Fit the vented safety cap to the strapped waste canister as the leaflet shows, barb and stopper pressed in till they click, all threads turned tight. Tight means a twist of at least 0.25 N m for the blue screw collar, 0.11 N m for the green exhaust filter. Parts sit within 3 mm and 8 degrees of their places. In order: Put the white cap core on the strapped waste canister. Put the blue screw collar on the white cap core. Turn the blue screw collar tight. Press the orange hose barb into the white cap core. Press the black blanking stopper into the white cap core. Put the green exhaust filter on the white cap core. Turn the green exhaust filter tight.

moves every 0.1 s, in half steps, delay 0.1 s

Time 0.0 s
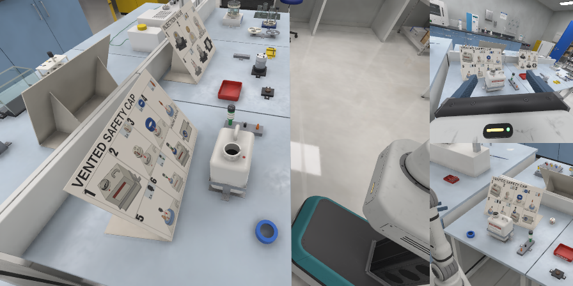C549 R582550285422513562556469577110e654485317

hold
B504500503
B514500511
B526501523
B537501537
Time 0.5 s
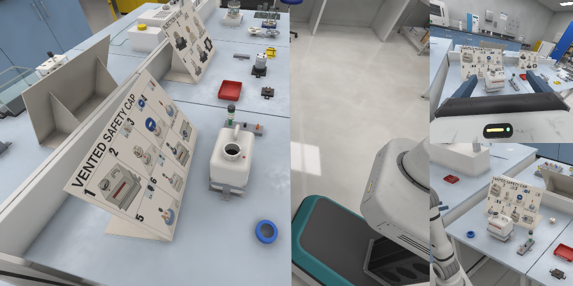C549 R579550286421513560555469578110e649485320

B545501545
R500500500 B549501552
B548501555
B542501554
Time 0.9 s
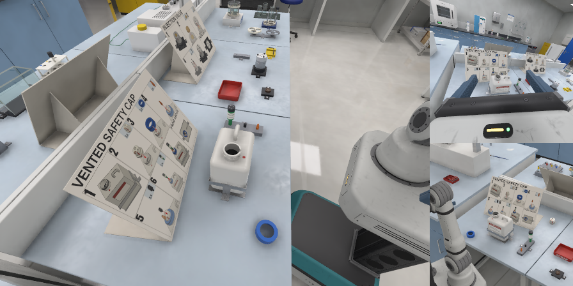C549 R567550289417513554549468582110e638485327

B533502548
B520502537
hold
hold
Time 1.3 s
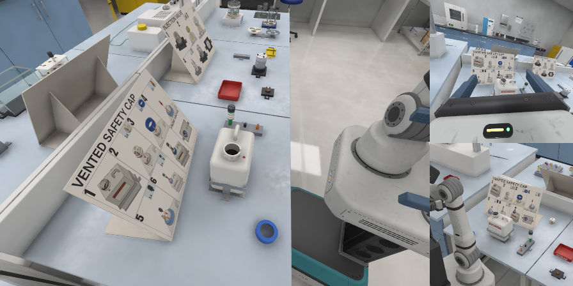C549 R561550289413513547541468585110e627485333

R502500499
hold
hold
hold
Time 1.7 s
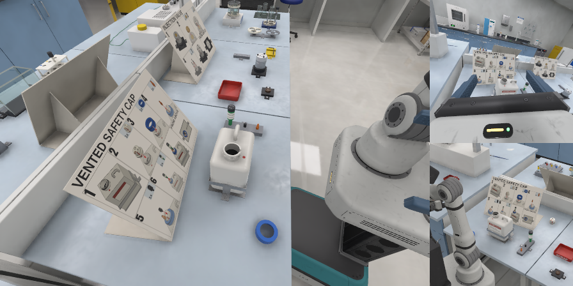C549 R562550288412513546541468586110e626485333

hold
hold
R494508526499514498496 B500500500
R491516556495532496490
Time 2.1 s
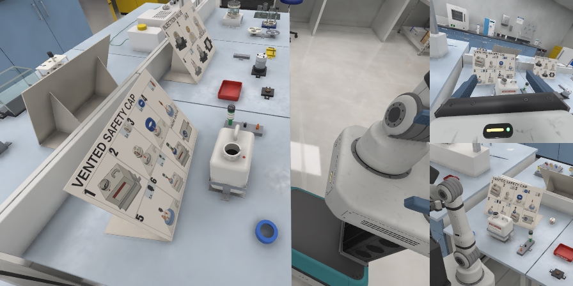C549 R562550288413513547541469586110e627485333

R486526584491548494500
R487530601486558495489
R485536612482566496500
R483538613480568497494
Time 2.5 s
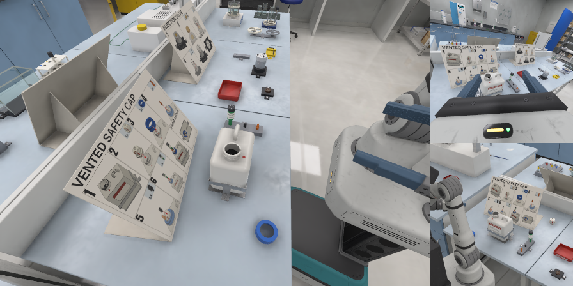C549 R559555306435520573568472568093e624486331

R485538609480568500500
R485538602478566504494
R485538595476564505500
R482538587476562508496
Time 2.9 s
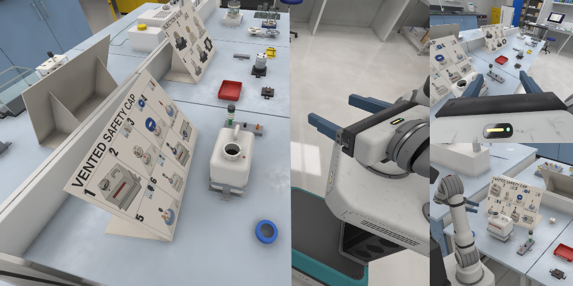C549 R556563328475533591593481533081e618486331

R480536581477560512500
R479536577478560514495
R478536572479558515500
R475536568481556518497
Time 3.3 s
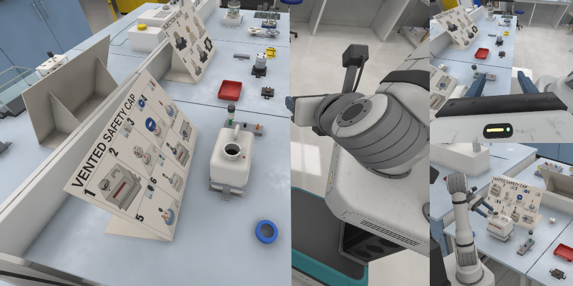C549 R551572347515550585599492487072e607488333

R472536564482556520500
R470536561484558522497
R465538557485560523500
R463540554486560525497
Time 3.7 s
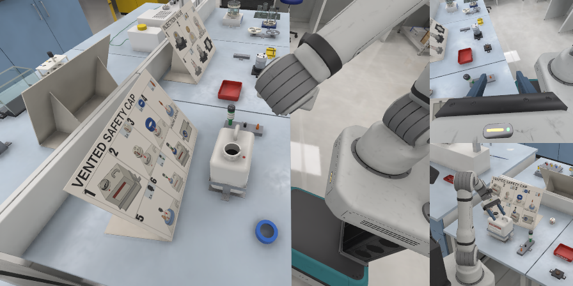C549 R546579358537562570588501453066e599490336

R457540550489562525500
R452542547490566527500
R444544543493572527500
R436548538494576529500
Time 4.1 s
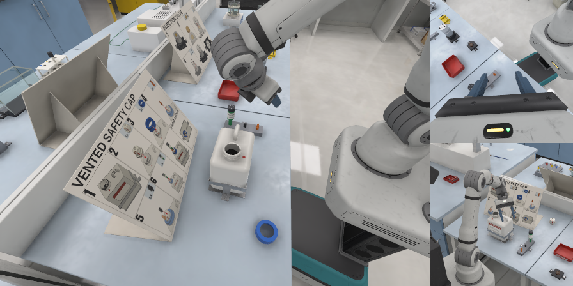C549 R536587368551575542556509418063e587494343

R429550534498582528500
R423550533499588526500
R417550535501590522500
R413550540501592519500
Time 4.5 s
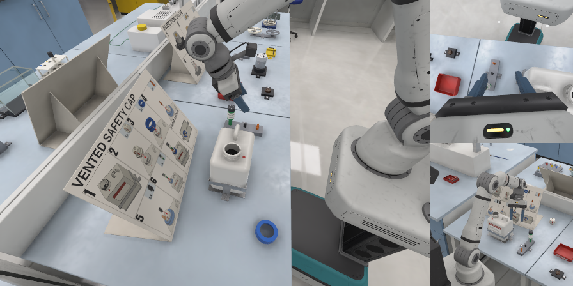C549 R521597376551585509496512401063e573502354

R411548544501594514500
R409544548499596513500
R408540554496594508500
R409536556494594505500
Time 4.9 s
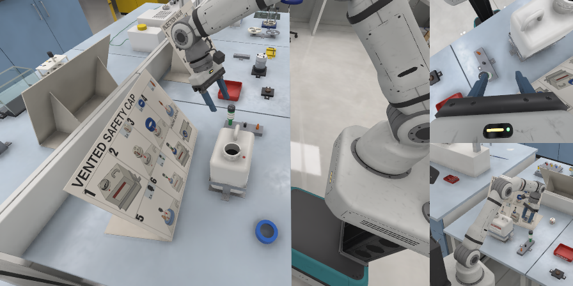C549 R502607385538590477434509426063e561515368

R407534560490592503500
R407530562485590503500
R408528567482588506500
R407524570480586507500
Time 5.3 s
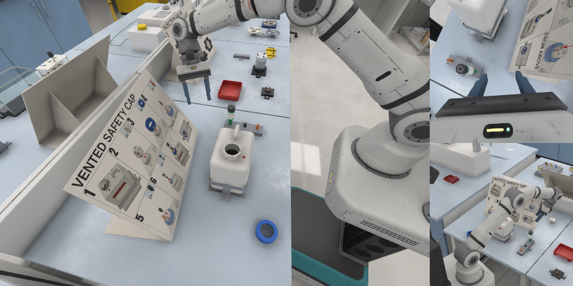C549 R480614400509586450401503489063e553535387

R407522572479584508500
R407524572478584511500
R409532568479580512500
R414536559482572513500
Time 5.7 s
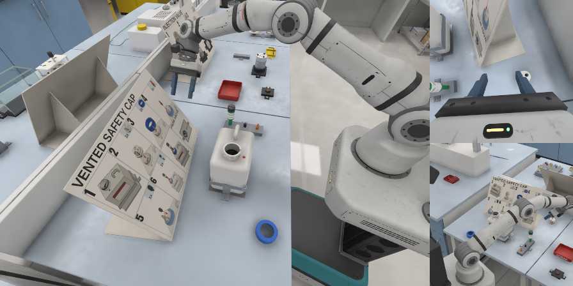C549 R464618414475578442408501540063e552546397

R430544540488554511500
R450546523493536507500
R468542503498518504500
R481534494
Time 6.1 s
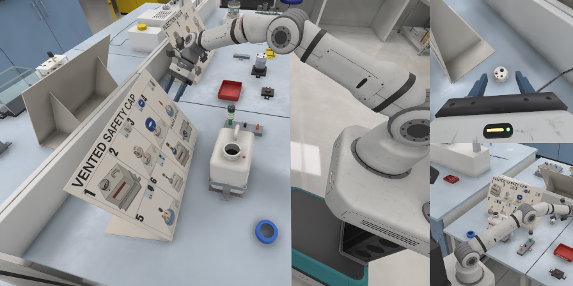C549 R451627422452571449427501569063e551556401

R491520491501502502500
hold
hold
hold
